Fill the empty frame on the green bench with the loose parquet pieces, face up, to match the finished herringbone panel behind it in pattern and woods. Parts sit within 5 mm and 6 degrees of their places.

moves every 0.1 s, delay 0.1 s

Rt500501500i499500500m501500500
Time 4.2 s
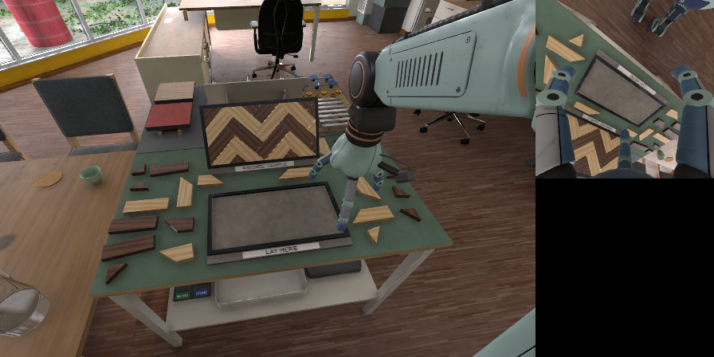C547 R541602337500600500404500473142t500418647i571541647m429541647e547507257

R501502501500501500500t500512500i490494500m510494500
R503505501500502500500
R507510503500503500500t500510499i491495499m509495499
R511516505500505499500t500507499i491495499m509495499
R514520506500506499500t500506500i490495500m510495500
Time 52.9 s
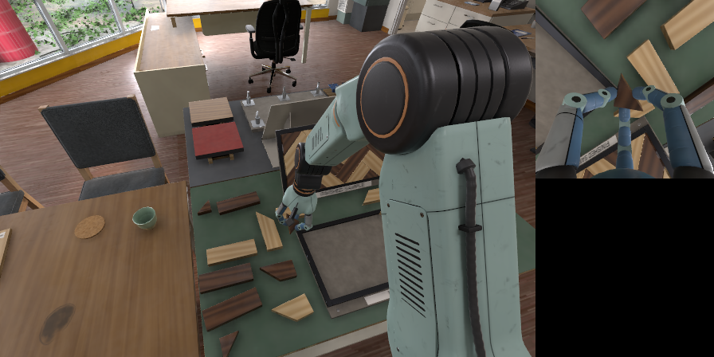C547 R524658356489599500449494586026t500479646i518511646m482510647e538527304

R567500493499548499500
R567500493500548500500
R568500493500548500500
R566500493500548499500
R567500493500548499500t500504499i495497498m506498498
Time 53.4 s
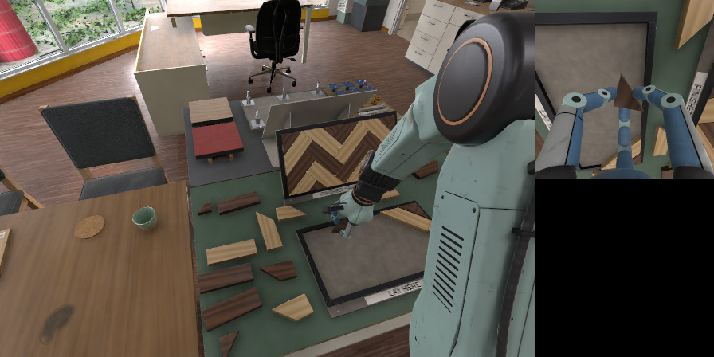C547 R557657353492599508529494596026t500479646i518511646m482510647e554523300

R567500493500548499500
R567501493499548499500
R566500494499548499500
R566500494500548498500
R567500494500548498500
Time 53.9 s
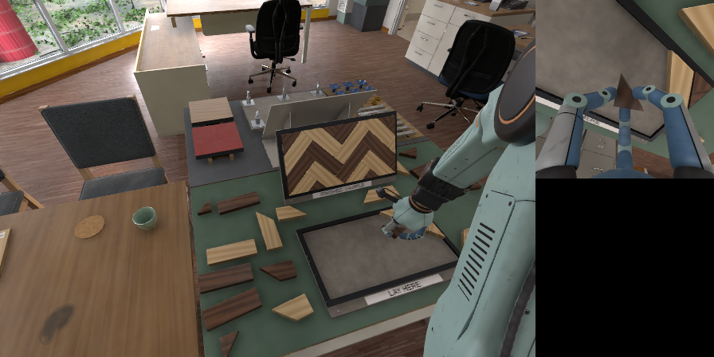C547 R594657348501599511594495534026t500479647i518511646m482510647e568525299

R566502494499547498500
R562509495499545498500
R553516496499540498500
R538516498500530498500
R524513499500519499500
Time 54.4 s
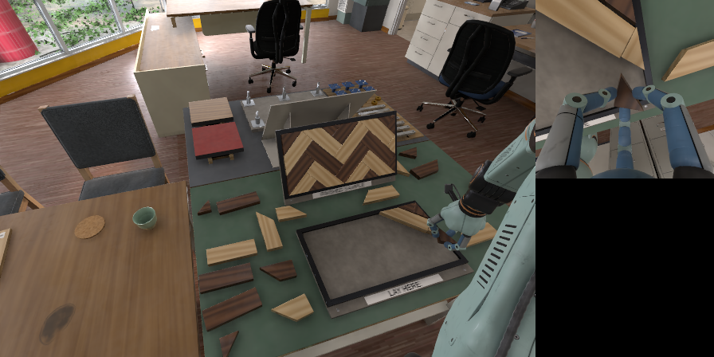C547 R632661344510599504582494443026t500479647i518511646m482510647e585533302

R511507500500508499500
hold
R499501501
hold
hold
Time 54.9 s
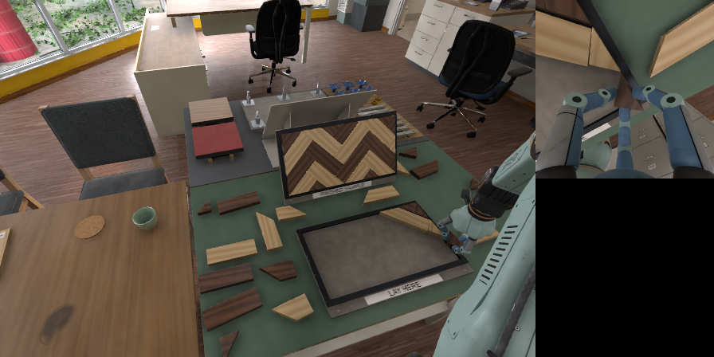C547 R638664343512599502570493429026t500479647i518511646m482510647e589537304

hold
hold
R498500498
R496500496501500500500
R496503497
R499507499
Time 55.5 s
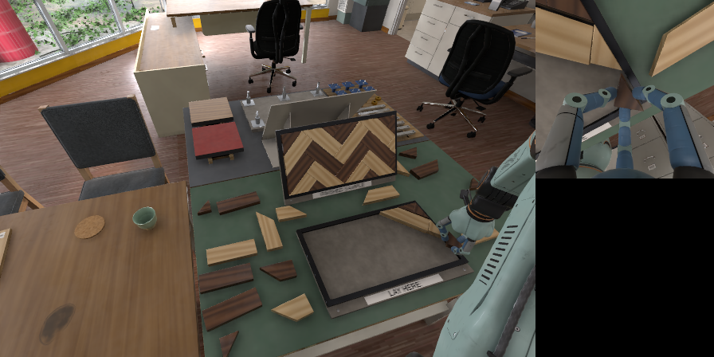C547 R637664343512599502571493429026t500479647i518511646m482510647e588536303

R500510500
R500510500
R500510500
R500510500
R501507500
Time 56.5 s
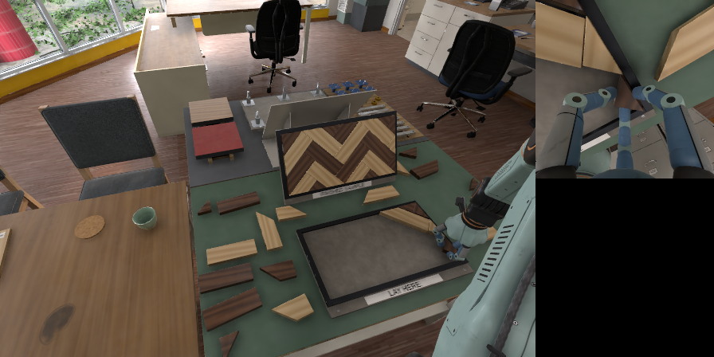C547 R638672342512599503571494429026t500479647i518511646m482510647e591540306

hold
Rt500502499i497499499m503499499
Rt500499500i499500500m500499500
R501500500t500498500i502501500m498501500
Rt500496500i504502500m496502500
Rt500496500m497503500
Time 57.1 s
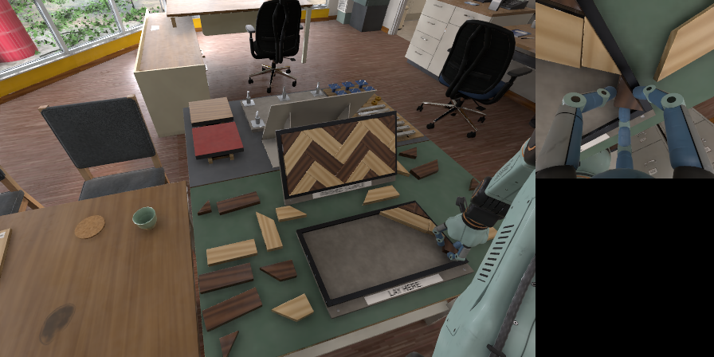C547 R638672342512599503571494429029t500477647i520511647m481511647e591540306

Rm497502500
hold
hold
R501500501
R504500502
R504499501
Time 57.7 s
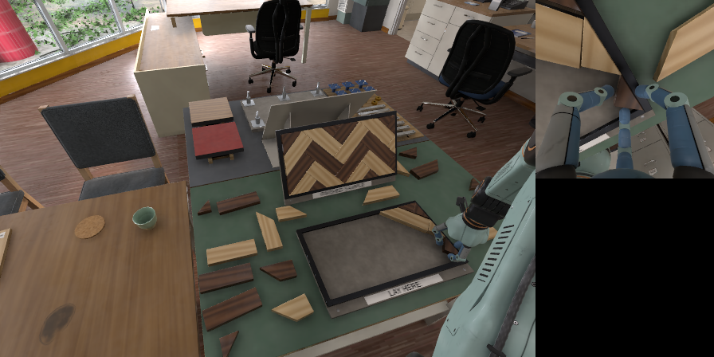C547 R638672342512599503571494429036t500474647i523513647m477513647e591540306

R500496499
R498491499
R497486500
R498485500
R500488500
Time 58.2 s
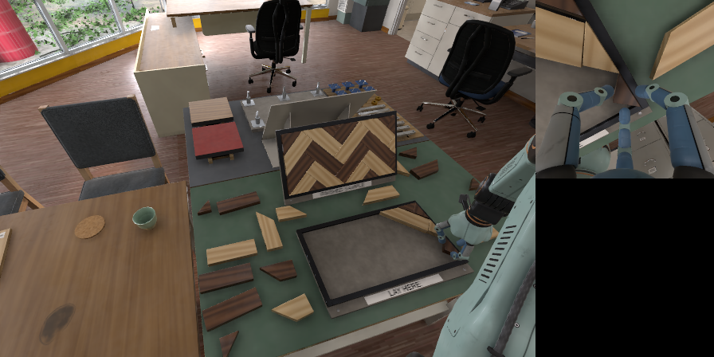C547 R639669342512599503571494429036t500474647i523513647m477513647e590538304

R501492500
hold
hold
hold
R491496503500496501500t500489500i510506500m490506500
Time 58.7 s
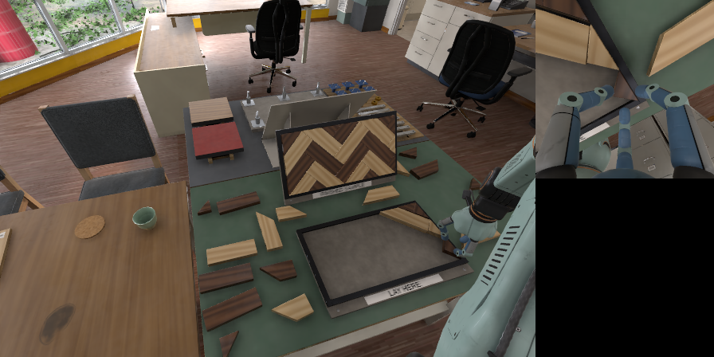C547 R639664342512599503571494429036t500474647i523513647m477513647e589536303

R479491506500490501500t500477500i520512500m480512500
R463486511500481501500t500476500i521512500m479512500
R448485515500474501500
R438490517499471502500
R435497517499470502500
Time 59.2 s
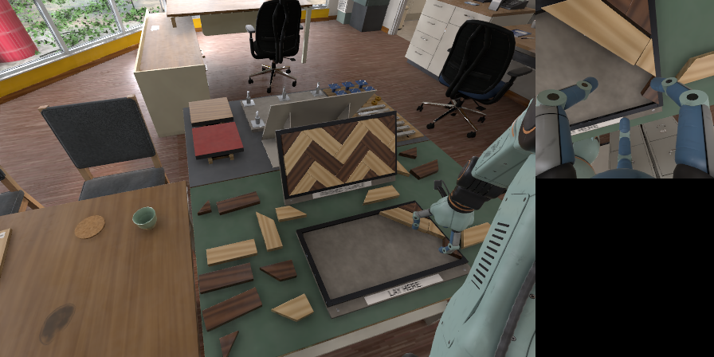C547 R620658348509599506589495455085t500448647i544525647m456525647e580531302

R434500518499469502500
R433501518499469502500i501501500
R432500518499469503500
R433500517498469503500
R433501517498469502500
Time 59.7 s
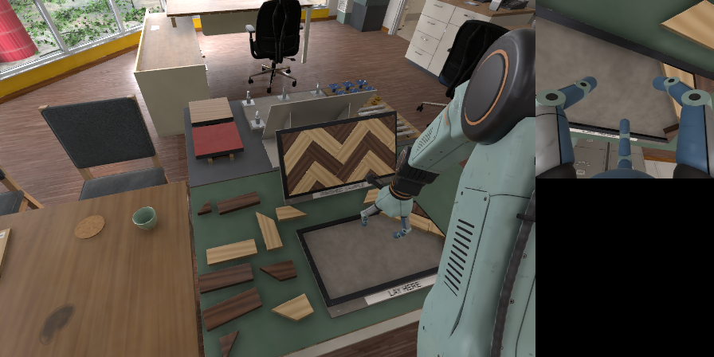C547 R587658357503600507600496506088t500448647i545526647m455526647e563527304

R433501517499469502500
R432500518499469502500
R433500518498469501500
R433501518498469501500
R433501518498469501500
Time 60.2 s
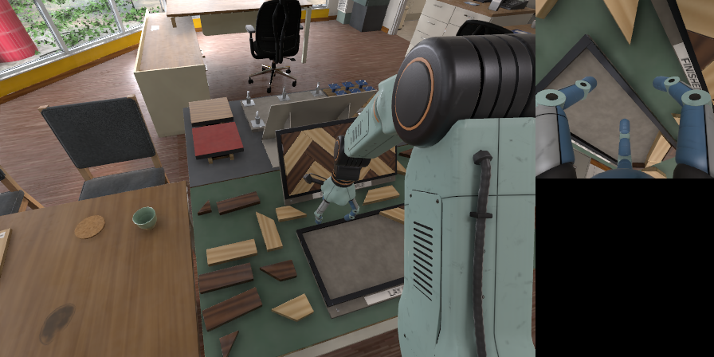C547 R550658367498600504579499561089t500448647i545526647m455526647e548530309

R433500518498469501500
R433500519499470501500
R433501520499469500500
R434501520499469500500
R434500521498470500500
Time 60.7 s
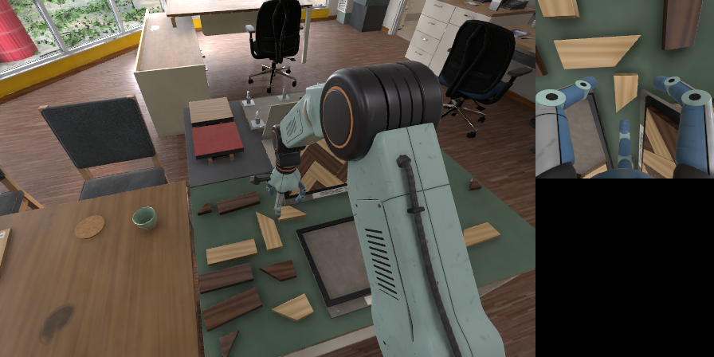C547 R510659378498600498525502597089t500448647i546526647m455526647e531539315

R436502523499470500500
R442513524499471500500
R452523524500474500500
R469523521500481500500
R486518517500489500500
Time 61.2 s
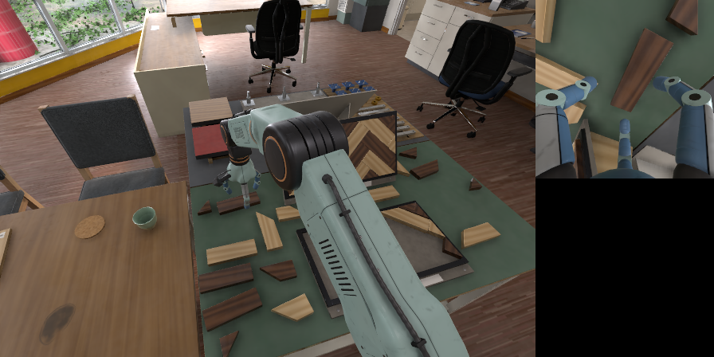C547 R479665391502600495473505596089t500448647i546527647m455526647e513560323

R496509509501495500500
R500503503
hold
hold
hold
hold
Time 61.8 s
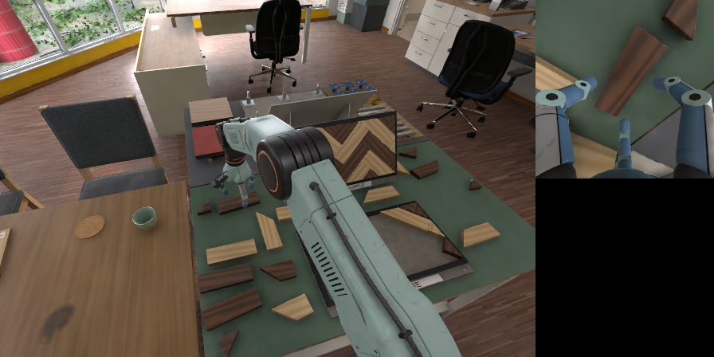C547 R477668394502600496466505594089t500448647i546527647m455526647e511569326

hold
R501505500t500505500i496498500m504498500
R502510501
R501513501500500501500t500505500i496497500m504498500
R500512500t500505500i496497500m504498500
R501509500t500505500i496497500m504498500
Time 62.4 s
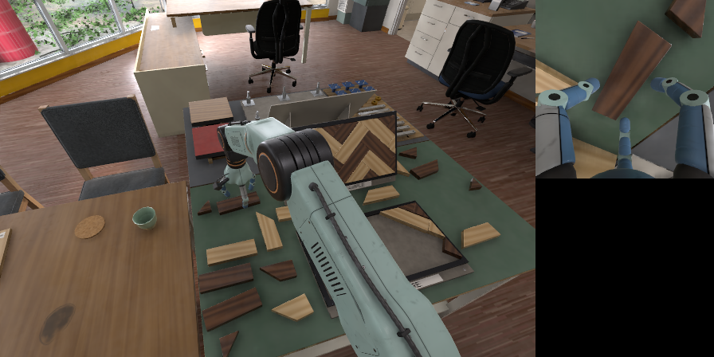C547 R478672395501600496466504594081t500452647i542525647m458524647e511571327

R500505500t500505500i496498500m504497500
R500503500t500505500i495498500m505497500
R500501500t500505500i495498500m505497500
Rt500500499i495497500m505497500
Ri495497500m505497500
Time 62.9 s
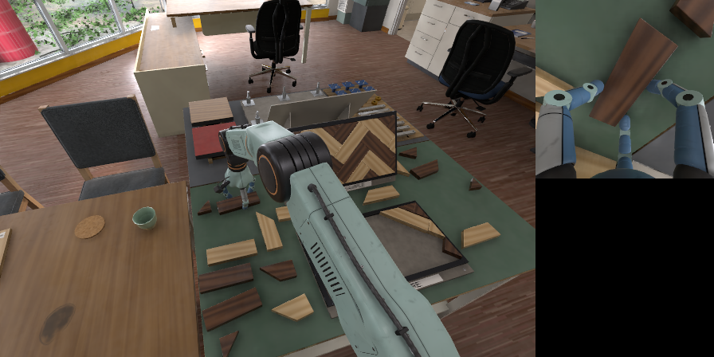C547 R478675395501600496466504594069t500458647i537522647m463521647e511573328

Ri500499500
Rt500502500i499499499m501498499
Rt500506499i496496498m504497498
hold
Rm503497499
Ri497497500
Ri496497500m503497500
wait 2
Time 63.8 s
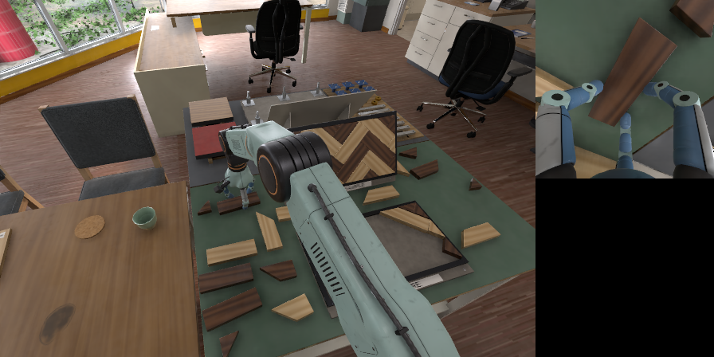C547 R478675395501600496466504594061t500457646i531519646m469519646e511573328

hold
R500492500
R501483499500502500500
R504473492500508500500i499497499m502496499
R511467484499516500500
R525468474499530500500
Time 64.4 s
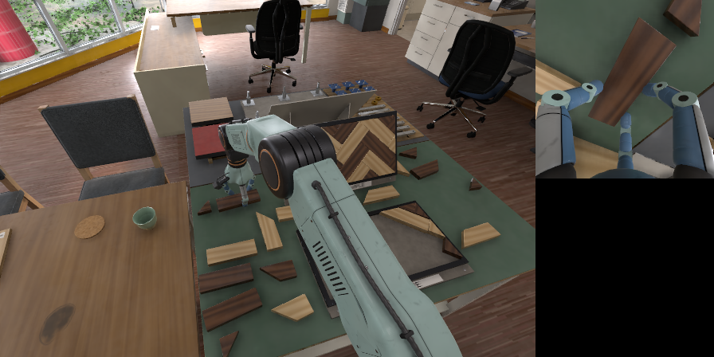C547 R479668393501600496471504596060t500457646i530519646m470519646e512567326

R541475466498542499500
R552486465497547500500
R558495467497550500500
R562499469497551500500
R562499472498550501500
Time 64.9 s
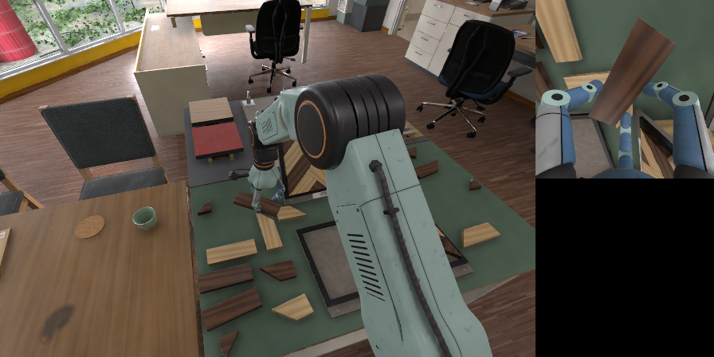C547 R498657378497600494537506593060t500457646i530519646m470519646e525541316

R564499474498550501500
R565499475498550501500i500496500m501496499
R564500477498549501500
R565500478498550501500
R565499480499549501500
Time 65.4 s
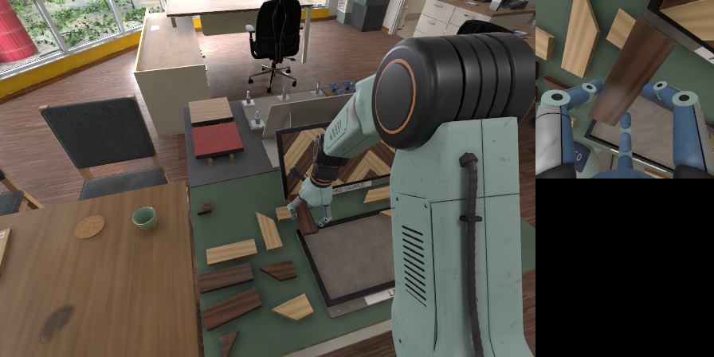C547 R536657361489599498599511513060t500457646i531519646m470519646e544529307

R564499481499549501500
R565499482499550501500
R566500484500549501500
R567500487500549500500
R567499489500550500500
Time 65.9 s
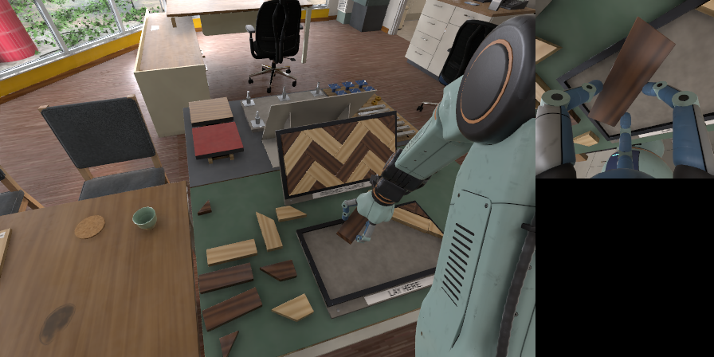C547 R568657352487599507573514434060t500457646i531518646m470519646e560524300

R567499492501550500500
R566501496501549500500
R560508505501546499500t500505500m500496500
R548515514501541498500
R528517518500531499500
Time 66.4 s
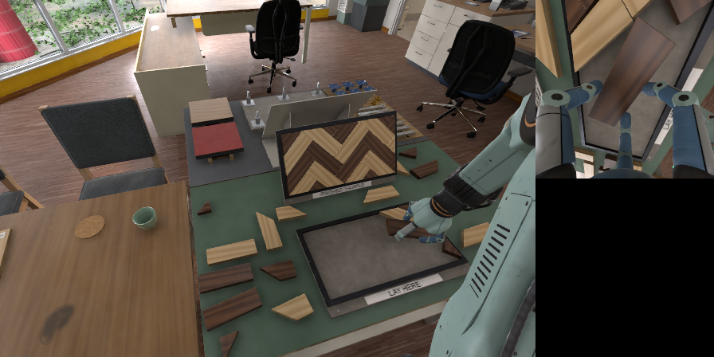C547 R607658348499599517480516403060t500457646i531518646m470519646e575526299

R510513518500519499500
R501507512501508498500
R499502505501502499500
hold
hold
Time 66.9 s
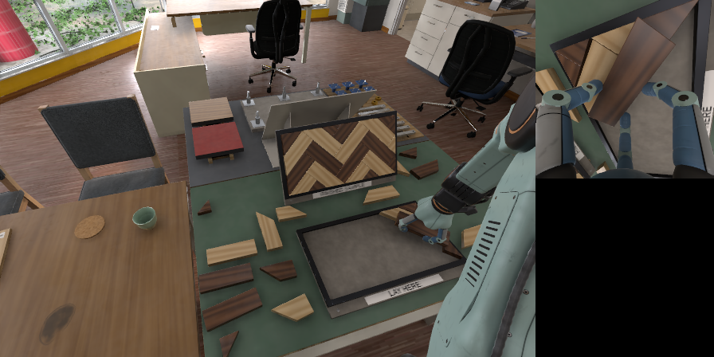C547 R615664354505598517450517415060t500457647i531518646m470518646e579532304

hold
hold
hold
R498501497502500495500
R496502496504500491500
R496504497503500494500
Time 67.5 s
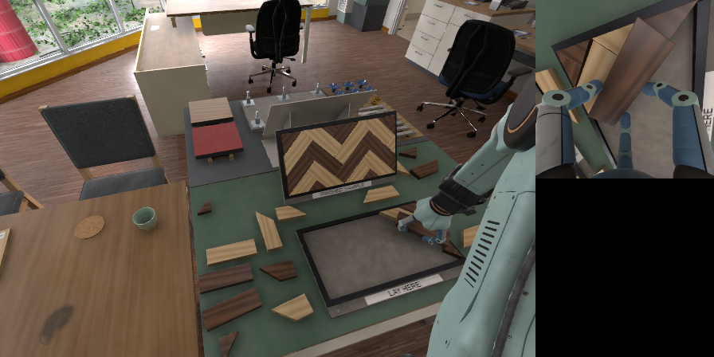C547 R614664354510598519451521416060t500457647i531518646m470518646e577531304

R498508499501500498500
R500510500
R500510500
R500510500
R500509500
